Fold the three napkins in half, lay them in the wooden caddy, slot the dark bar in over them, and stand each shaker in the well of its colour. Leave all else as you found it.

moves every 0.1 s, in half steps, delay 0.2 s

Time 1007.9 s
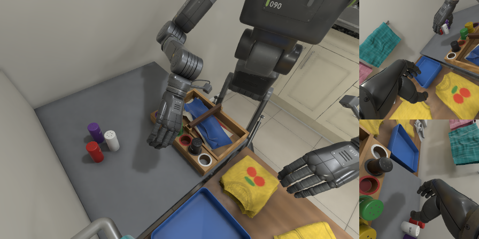C551 R494623331449585490520501402053t515513624i521581625m504581625r487582621l473583609e502599433 L581608296483598495594517528055t515488624i521418625m504418625r487417622l473415609e685565332

R428500516500486496500
R431500515502486494500
R436502514502486494500
R439502513502488497500
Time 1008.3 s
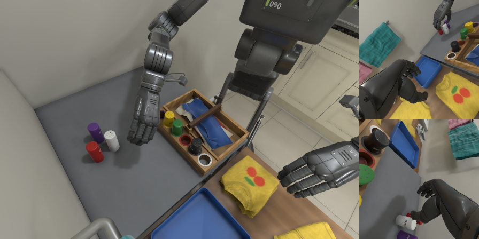C551 R480624334453587485530500405053t515513624i521581625m504581625r487582621l473583609e493593439 L581608296483598495594517528055t515488624i521418625m504418625r487417622l473415609e685565332

R445502512502488497500
R449500510500490496500
R456504510500490496500
R460508510502492497500
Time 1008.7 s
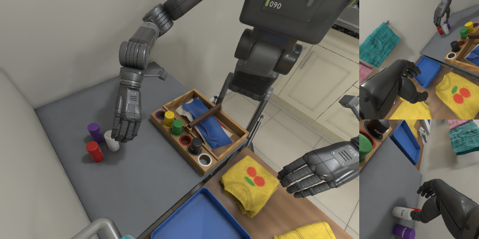C551 R468624336457589483538500408053t515513624i521581625m504581625r487582621l473583609e488588442 L581608296483599495594517528055t515488624i521418625m504418625r487417622l473415609e685565332

R466512509502492497500
R471514508502492497500
R474514507501494498500
R480510506501496498500
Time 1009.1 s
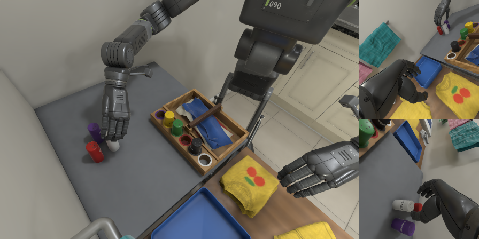C551 R460627337461590481544500410053t515513624i521581625m504581625r487582621l473583609e486585442 L581608296483599495594517528055t515488624i521418625m504418625r487417622l473415609e685565332

R490506505
hold
hold
R502498501
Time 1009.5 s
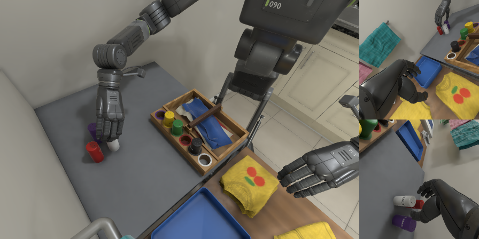C551 R456629338462591481546500411053t515513624i521581625m504581625r487582621l473583609e486584441 L581608296483599495594517528055t515488624i521418625m504418625r487417622l473415609e685565332

hold
R502500501
R502504501
R502512501r500499500
R501516503
R501518503t500501500i500499500m500499500l500499500
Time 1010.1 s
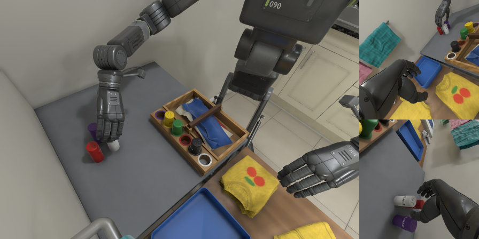C551 R456630338462591481546500411053t515513624i521581625m504581625r487582621l473583609e486584440 L581608296483599495594517528055t515488624i521418625m504418625r487417622l473415609e685565332

R501520503
R501522503t500503500r500499500
R499520502t500501500
R500516500t500502500i500499500
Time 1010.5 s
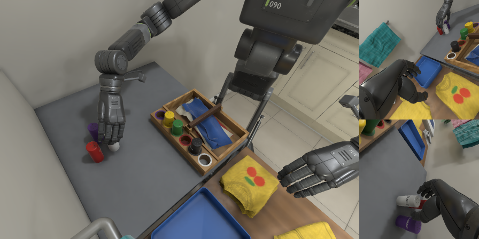C551 R456634338462591481546500411051t515514624i521580625m504580625r487581621l473582609e487585440 L581608296483599495594517528055t515488624i521418625m504418625r487417622l473415609e685565332

R502514501t500499500m500499500
R502508501
R502502501t500499500
hold
